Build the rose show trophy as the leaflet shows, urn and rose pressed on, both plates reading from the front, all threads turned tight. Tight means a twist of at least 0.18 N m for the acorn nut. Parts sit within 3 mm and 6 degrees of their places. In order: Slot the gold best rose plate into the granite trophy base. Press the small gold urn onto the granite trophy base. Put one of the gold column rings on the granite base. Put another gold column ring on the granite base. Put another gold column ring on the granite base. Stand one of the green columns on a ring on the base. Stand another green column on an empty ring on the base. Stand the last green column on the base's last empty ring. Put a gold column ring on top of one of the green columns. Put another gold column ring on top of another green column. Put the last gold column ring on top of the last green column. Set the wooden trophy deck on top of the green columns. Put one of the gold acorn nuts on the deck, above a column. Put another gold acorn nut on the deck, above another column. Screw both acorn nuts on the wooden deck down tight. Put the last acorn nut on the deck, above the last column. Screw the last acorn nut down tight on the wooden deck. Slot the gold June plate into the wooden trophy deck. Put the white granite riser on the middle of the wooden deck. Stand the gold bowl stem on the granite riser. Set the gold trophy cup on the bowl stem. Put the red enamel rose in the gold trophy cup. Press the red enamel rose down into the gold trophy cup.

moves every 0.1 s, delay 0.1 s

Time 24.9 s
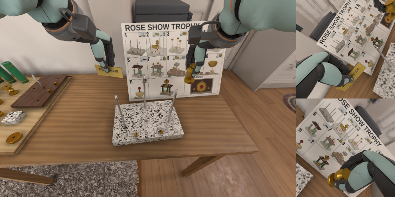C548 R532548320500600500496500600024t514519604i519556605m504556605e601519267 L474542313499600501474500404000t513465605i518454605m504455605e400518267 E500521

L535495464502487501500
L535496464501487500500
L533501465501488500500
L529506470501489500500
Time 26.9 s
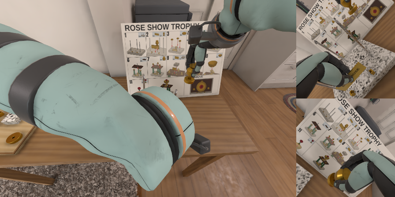C548 R532548320500600500496500600024t514519604i519556605m504556605e601519267 L500572287498600504506504400000t513465605i518454605m504455605e431507275 E500521

Le499508504
hold
L499498499
hold
L498499499501500496500
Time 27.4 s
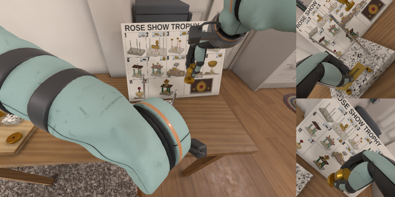C548 R532548320500600500496500600024t514519604i519556605m504556605e601519267 L500575287499600504506504400000t513465605i518454605m504455605e432510277 E500521

L498500499501500492500
L498501499501501494500
L498501499500500497500
L499500499500500499500
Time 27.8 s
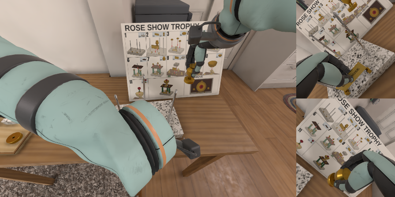C548 R532548320500600500496500600024t514519604i519556605m504556605e601519267 L500575287506600505506505400000t513465605i518454605m504455605e429512277 E500521

L499501498
hold
L498500499500500501500
L499500499500500503500
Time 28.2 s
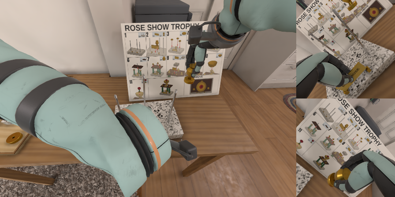C548 R532548320500600500496500600024t514519604i519556605m504556605e601519267 L499576287507600505506505400000t513465605i518454605m504455605e428513278 E500521

L500500499500500504500
L501501499499500504500
L501502499499500504500
L501503499500500503500
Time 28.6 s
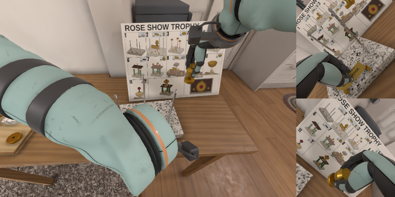C548 R532548320500600500496500600024t514519604i519556605m504556605e600519267 L499577287502600504506504400000t513465605i518454605m504455605e430512278 E500521

L501503499
L501503499
L500503499
hold
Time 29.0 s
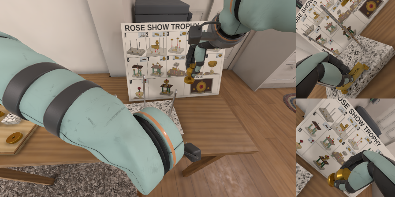C548 R532548320500600500496500600024t514519604i519556605m504556605e601519267 L500579287499600504505504400000t513465605i518454605m504455605e433513278 E500521

hold
L499499498
hold
Lt501490497i500506498m500504498
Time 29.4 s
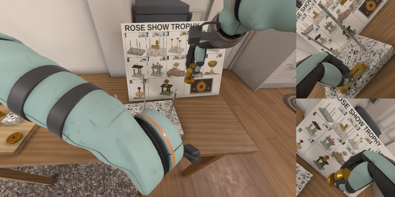C548 R532548320500600500496500600024t514519604i519556605m504556605e601519267 L500580287499600504505504400000t513465605i518454605m504455605e433513278 E500521

Lt500497499i500502499m500501499
L500498499t500501500i500499500m500499500
Lt500501500m500499500
Lt500502500i500498500m500498500
Lt500502500i500498500m500498500
L499498499t500506500i500494500m500495500
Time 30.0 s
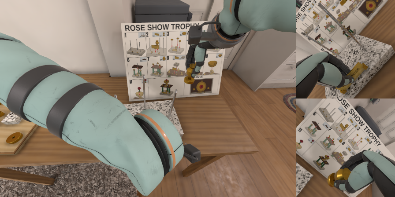C548 R532548320500600500496500600024t514519604i519556605m504556605e601519267 L500580287499600504505504400002t513468605i518452605m504453605e433513278 E500521

Lt500508500i500494500m500493500
L499496499
L500485499
L500471500
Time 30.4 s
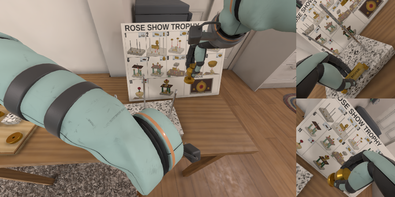C548 R532548320500600500496500600024t514519604i519556605m504556605e601519267 L500579287499600504505504400016t513475605i518446605m504446605e433513278 E500521

L500457502
L499448505
L499445506e489482486
L496446506e488487488
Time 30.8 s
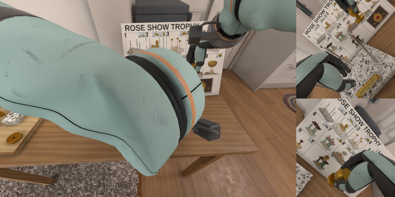C548 R532548320500600500496500600024t514519604i519556605m504556605e601519267 L500559289499600504505504400017t513476605i518446605m504446605e429503273 E500521

L484453510499503498500
R498497498 L471464515498505495500
R492490495500497500500 L459481518498507493500
R486485491500493500500 L452495518498509492500
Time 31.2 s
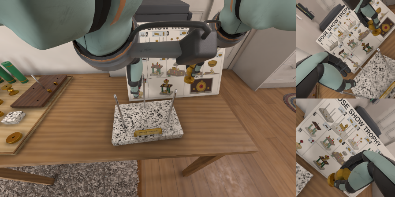C548 R531547320500600500495500600024t514519604i519556605m504556605e600519267 L491541294505600502500502400017t513476605i518446605m504446605e417501267 E500521

R477488486500489500500 L450501518498509492500
R470494481500485500500 L451503518498509492500
R467497478500483500500 L452506520498508492500
R467498478500483500500 L456512521498508493500
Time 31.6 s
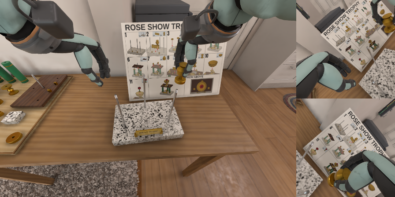C548 R521544313500600500476500597024t514519604i519556605m504556605e597517269 L470542303518598497486499401017t513476605i518446605m504446605e392516259 E500521

R467498478500483501500 L467528516498506495500
R467500479500483501500 L480540510499504497500
R469507480500483501500 L491539505
R471515481500484501500 L498531500
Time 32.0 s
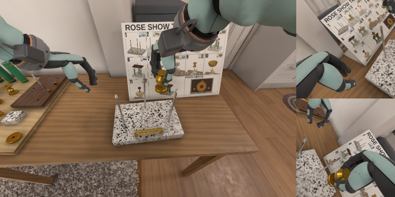C548 R506544304500600500452499588024t514519604i519556605m504556605e591517273 L457556310524597493478498403017t513476605i518446605m504445605e380527250 E500521

R480527486500489501500 L501517498500500500500
R490535492500494501500
R497539496
R500539498
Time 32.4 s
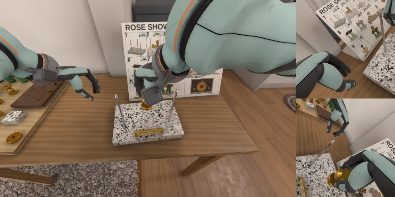C548 R498558299499600501439499580024t514519604i519556605m504556605e587525278 L457563310524597493478498403017t513476605i518446605m504445605e379530249 E500521

R501534498500500500500
R501526499t501519495i498487496
R501514499
hold
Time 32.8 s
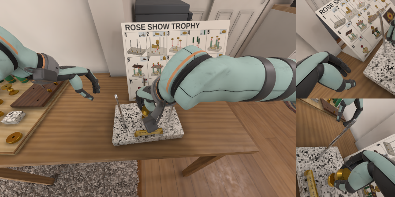C548 R498572299499600500439499580024t514519604i518556605m504556605e587534279 L457563310524597493478498403017t513476605i518446605m504445605e379530249 E500521

hold
hold
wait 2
R501498499 L502499499
hold
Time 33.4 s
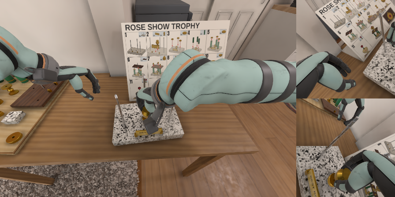C548 R498572299499600500439499580024t514519604i517556605m504556605e587535280 L457563310524597493478498403017t513476605i518446605m504445605e379530249 E500521

hold
L501498499
hold
R501499499
R501500499t500519495
R501502499
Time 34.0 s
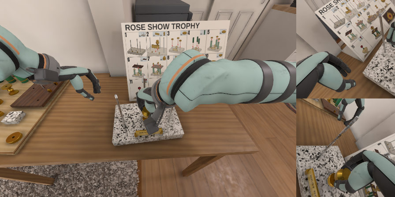C548 R498573299499600500439499580024t514519604i517556605m504556605e588535280 L457563310524597493478498403017t513476605i518446605m504445605e379530249 E500521

R500503499
R500503499
R501503499499500501500
R501503499
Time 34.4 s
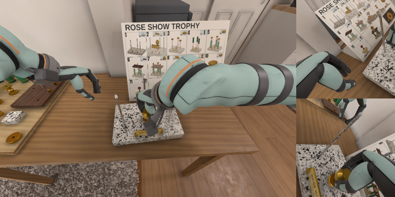C548 R498574299499600500439499580024t513519604i517556605m504556605e588536280 L457563310524597493478498403017t513476605i518446605m504445605e379530249 E500521

R500503499
R500502499
R501501499
hold
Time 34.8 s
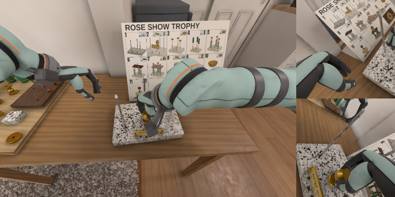C548 R498576299498600499439499580024t513519604i517556605m504556605e588538280 L457563310524597493478498403017t513476605i518446605m504445605e379530249 E500521

hold
R501501500t503528490i500481493m500491497
R501503499t504535485i500476490m500489496
R501505499t504536485
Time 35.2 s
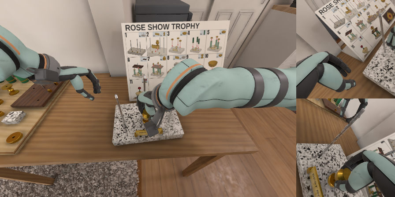C548 R498576299498600500439499580024t513519604i518555605m504556605e588538280 L457563310524597493478498403017t513476605i518446605m504445605e379530250 E500521

R501505500t504536484i500475489m501487495
R501506500i503475490m501488496
hold
R501506499
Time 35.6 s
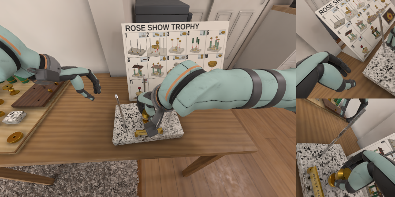C548 R498577300498600500439499580023t514520604i518555605m503555605e588538281 L457563310524597493478498403017t513476605i518446605m504445605e379530250 E500521

R501506499
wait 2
R501499500
R501494500
R500494499
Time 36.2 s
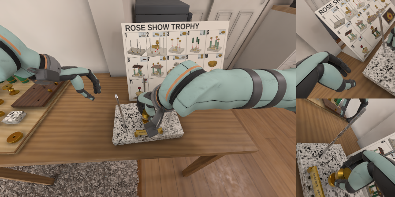C548 R498577299498600499439499580023t514520604i519555605m503556605e588538280 L457563310524597493478498403017t513476605i518446605m504445605e379530250 E500521

R501494499
hold
hold
hold
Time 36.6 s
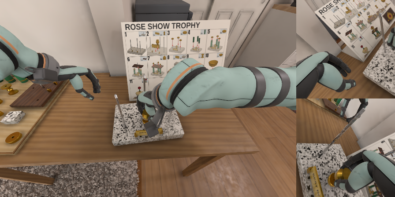C548 R498576299498600499439500580023t514520604i519555606m503555605e588537280 L457563309524597493478498403017t513476605i518446605m504445605e379530249 E500521

Rt501528490i498481492m501490496
R500494499t500510498i499493498m500497499
Rt500499500i500501500m500501500
Rt500499500
Rt500499500i500502500m500502500
R501496499t500499500i500502500m500502500
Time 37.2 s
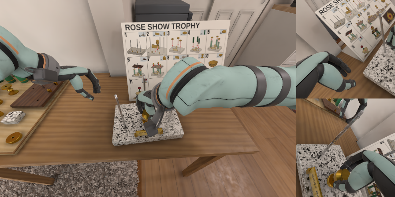C548 R498575299498600500439499580028t514517605i519557606m503557606e588537280 L457563309524597493478498403017t513476605i518446605m504445605e379530249 E500521

R501486499t500496499i500506499m500505499
R501472499t499493499i499510499m500510499
R501458499t499495500i499508500m500508500
R501448499
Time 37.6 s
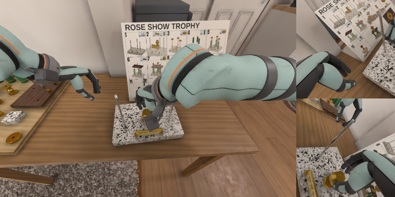C548 R498569299498600499439499580037t514514604i519563605m503563605e588533279 L457563310524597493478498403017t513476605i518446605m504445605e379530249 E500521

R503445500m500501500
R508448504499501501500
R522461513497503504500t500501500
R537476521496504507500
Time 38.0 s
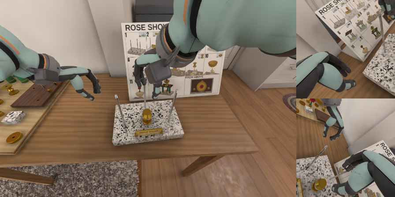C548 R500546300498600499440499580044t513511605i518567606m503567605e587520276 L457563310524597493478498403017t513476605i518446605m504445605e379530249 E500521

R546490526496505508500
R548500528495506508500
R547503528495506508500
R545505526496505508500
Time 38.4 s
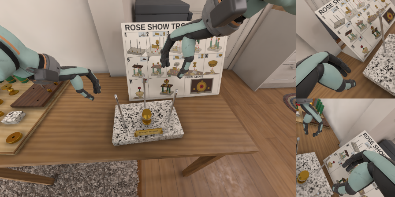C548 R517540311485599492446499584043t513511605i518567606m503567605e601524269 L457563310524597493478498403017t513476605i518446605m504445605e379530249 E500521

R533511518497504506500
R519517510498503503500
R508512504
hold
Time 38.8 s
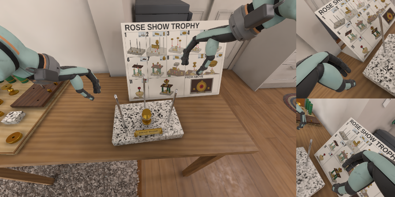C548 R532546320476596488451498587043t513511605i518567606m503567605e610531264 L457563310524597493478498403017t513476605i518446605m504445605e379530249 E500521

hold
hold
hold
hold
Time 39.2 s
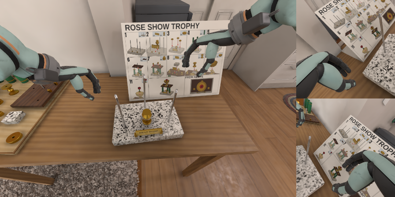C548 R532547320476596488452498588043t513511605i518567606m503567605e610532263 L457563310524597493478498403017t513476605i518446605m504445605e379530249 E500521

Lt500501500i500498501m500501499
Lt499508501i499490502m500507495
Lt499520501i497478501m500516481
Lt500529499i496471498m501517468
Lt501527497i496475496m500510465
Lt501518497i499485497
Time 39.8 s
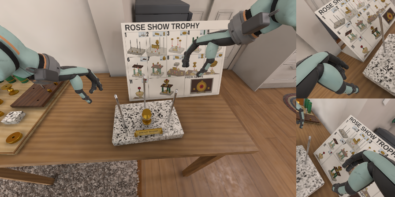C548 R532547320476596488452498588043t513511605i518567606m503567605e610532263 L457563310524597493478498403037t512493606i516425607m504461586e379530249 E500521

Li498494498
Lm501499496
Li499500500
hold
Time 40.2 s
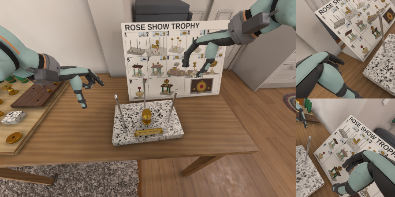C548 R532547320476596488452498588043t513511605i518567606m503567605e610532263 L457563310524597493478498403061t513511603i513411604m505463562e379530249 E500521

Rt500497501i499504501m500494498
Rt499490501i497512501m501479487
Rt500483499i496517499m501471470
Rt500482498i496516497m501478464
Rt500487498m501490472
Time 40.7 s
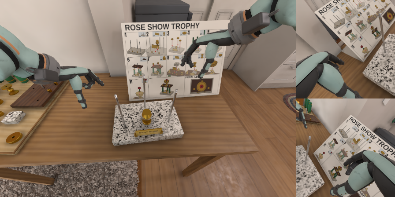C548 R532547320476596488452498588048t513502605i516579606m504546592e610532263 L457563310524597493478498403061t513511603i513411604m505463562e379530249 E500521

Rm501498489
Rm501499495
Rm500500497
hold
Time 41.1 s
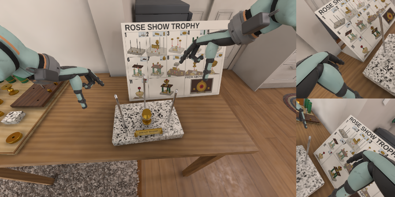C548 R532547320476596488452498588060t513490603i513588604m505536565e610532263 L457563310524597493478498403061t513511603i513411604m505463562e379530249 E500521

B500502500
B499509502
B498518504
B497527506
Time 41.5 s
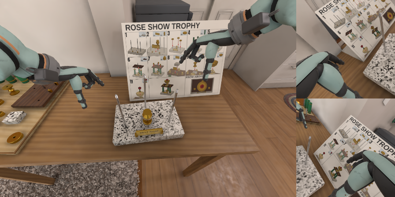C548 R532547320475596488452498588060t513490603i513588604m505537563e609531263 L457563310524597493478498403061t513511603i513411604m505463562e378530249 E500521

B496535508
B495543510
B494550512
B493555513
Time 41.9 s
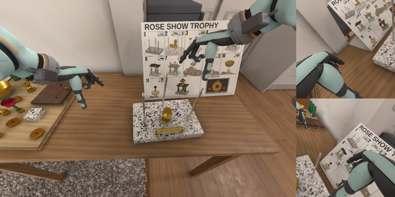C548 R532547320476596488452498588060t513490603i513588604m505537563e609531263 L457563310524597493478498403061t513511603i513411604m505463562e378530249 E500521

B493560514
B492563515
B492565516
B492567516
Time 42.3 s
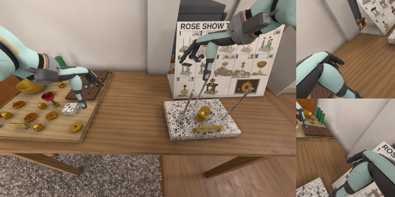C548 R532547320476596488452498588060t513490603i513588604m505537563e610531263 L457563310524597493478498403061t513511603i513411604m505463562e379530249 E500521

B492567516
B492566515
B492564515
B493559514
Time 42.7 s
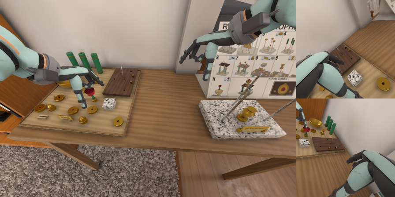C548 R532547320476596488452499588060t513490603i513588604m505537563e610531263 L457563310524597493478498403061t513511603i513411604m505463562e379530249 E500521

B494554513
B494549511
B495542510
B496534508
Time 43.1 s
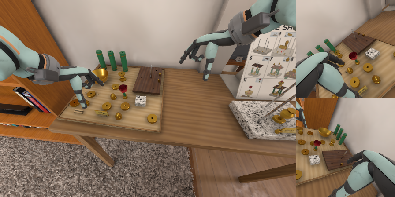C548 R533547320476596488452499588060t513490603i513588604m505537563e611532263 L457563310524597493478498403061t513511603i513411604m505463562e379530249 E500521

B497526506
B498517504
B499508502
hold
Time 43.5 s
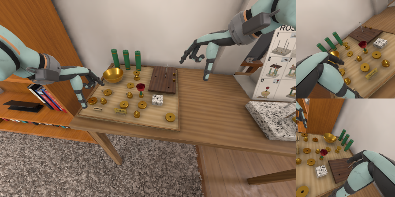C548 R533547320476596488452499588060t513490603i513588604m505537563e611532263 L458563310524597493478498403061t513511603i513411604m505463562e380530250 E500521

hold
hold
hold
hold
